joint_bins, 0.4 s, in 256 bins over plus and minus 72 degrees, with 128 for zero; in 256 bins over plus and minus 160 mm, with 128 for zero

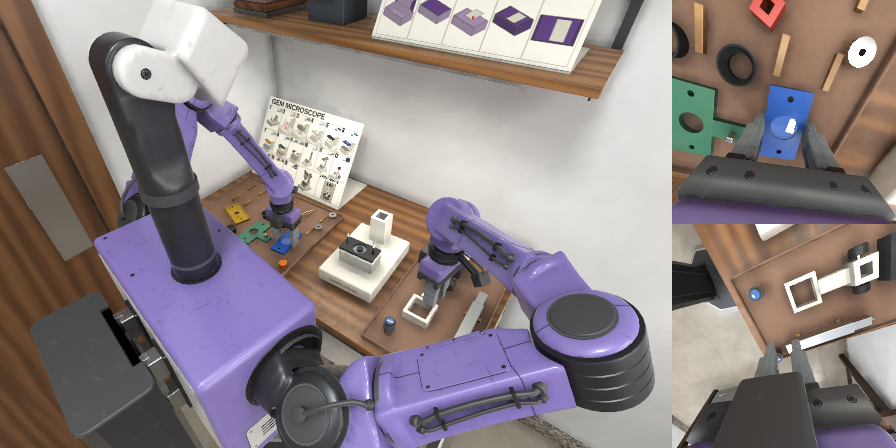R joints 130 43 51 115 -43 -84 -8, 450 -170 172, 0 0 -100, 100 0 0, 22. L joints 137 31 0 115 -44 -33 -127, 428 335 18, 0 0 -100, 30 -95 1, 51. Torso joints 824. Base. Camera -64 -403 812, 53 55 -64, 72 -69 0

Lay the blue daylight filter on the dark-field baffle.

128 128 128 128 128 128 128 60 137 130 127 131 132 121 128 111 128 128 128 128
